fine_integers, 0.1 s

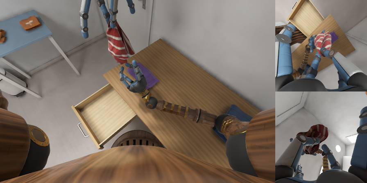R 544 78 1036, 60 59 54, -70 71 1, 15, tips 0 -19 175, 143 0 160, 0 15 173, -141 0 162. L 558 109 1304, -1 0 -100, 73 68 0, 0, tips 0 9 182, 115 0 177, 0 -9 184, -115 0 177. Base. Head 0 63. Camera 99 0 1592, 45 0 -89, 0 -100 0
54369,7798,103595,-3867,9539,7146,1485,0,-1915,17522,14319,-3,15978,10,1529,17348,-14127,19,16183,55847,10857,130376,-12563,-28710,-18,0,0,946,18207,11523,-18,17689,-16,-937,18351,-11530,-11,17692,0,0,0,17,10996

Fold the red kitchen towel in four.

55680,9046,104011,-3943,9583,7107,1201,0,-1615,17422,13919,-3,16278,10,1129,17248,-14227,19,16083,55847,10856,130378,-12556,-28713,-9,0,0,-3361,14941,11532,-18,17682,14,5106,13111,-11585,-11,17692,-1,0,3,40,10993
